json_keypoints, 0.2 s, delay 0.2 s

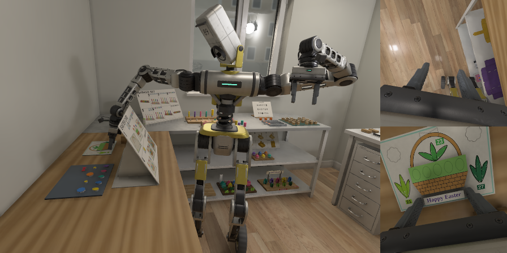R 96 -662 20, 7 -20 -98, -94 -33 0, 91. L 346 269 384, 34 -6 -94, -17 -99 0, 60. Base. Camera 1162 -45 495, -95 -13 -29, -15 99 4
{"right": {"points": [86.8, -637.8, 136.9, 148.2, -643.8, 19.9, 43.2, -680.3, 19.5]}, "left": {"points": [305.6, 275.9, 496.4, 339.2, 229.4, 383.8, 352.9, 307.8, 383.6]}, "base": [0.0, 0.0, 0.000]}

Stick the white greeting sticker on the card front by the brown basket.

{"right": {"points": [89.1, -644.5, 152.7, 150.7, -650.4, 35.8, 45.7, -686.9, 35.2]}, "left": {"points": [305.6, 275.9, 496.4, 339.2, 229.4, 383.8, 353.0, 307.7, 383.6]}}
